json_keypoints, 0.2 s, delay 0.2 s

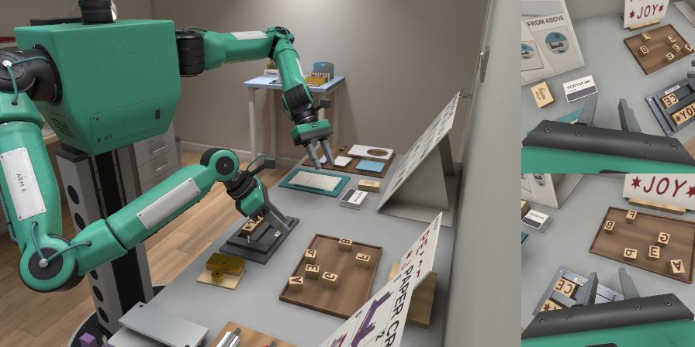R 545 91 77, 47 45 -76, 69 -72 0, 38. L 491 363 124, 60 -22 -77, -35 -94 0, 38. Base. Camera 1024 -542 562, -59 69 -41, 77 64 -3
{"right": {"points": [488.8, 37.3, 168.0, 524.7, 112.1, 76.6, 564.7, 70.5, 76.5]}, "left": {"points": [418.7, 389.5, 216.2, 480.5, 335.5, 123.9, 500.7, 389.7, 124.0]}, "base": [0.0, 0.0, 0.000]}

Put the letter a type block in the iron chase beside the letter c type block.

{"right": {"points": [500.3, 53.8, 166.1, 573.5, 91.2, 74.0, 579.9, 33.8, 74.0]}, "left": {"points": [419.4, 389.2, 216.0, 481.1, 335.2, 123.7, 501.4, 389.4, 123.7]}}
